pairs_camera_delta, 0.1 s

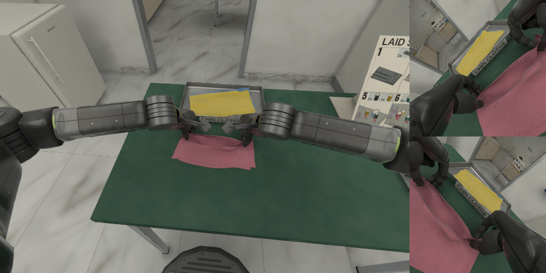R 133 12 627, 2 63 77, -11 -77 63, 8, tips 17 33 126, 19 45 116, 3 67 123, -10 40 66, -22 39 59. L -58 -3 641, -2 63 78, -30 74 -60, 11, tips 15 -42 125, 24 -71 125, 6 -66 125, -10 -40 66, -21 -39 60. Base. Head 6 49. Camera 516, 0 -62 -78

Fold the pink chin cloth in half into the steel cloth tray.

R: position x=+1 y=+3 z=+2 rotation rx=-0.1 ry=+0.1 rz=-0.1 grip=-8 thumb thumb_x=+1 thumb_y=+5 thumb_z=-1 index index_x=+1 index_y=-7 index_z=-4 middle middle_x=+0 middle_y=+1 middle_z=+0 ring ring_x=+0 ring_y=+0 ring_z=+0 little little_x=+0 little_y=+0 little_z=-1 | L: position x=+0 y=+1 z=+2 rotation rx=+0.0 ry=-0.1 rz=+0.0 grip=-11 thumb thumb_x=+0 thumb_y=-5 thumb_z=-1 index index_x=+0 index_y=+5 index_z=+0 middle middle_x=+0 middle_y=+5 middle_z=+0 ring ring_x=+0 ring_y=+0 ring_z=+0 little little_x=+0 little_y=+0 little_z=+0 | base forward=+0 left=+0 turn_left=+0.0 | head pan=+0.1 tilt=-0.1
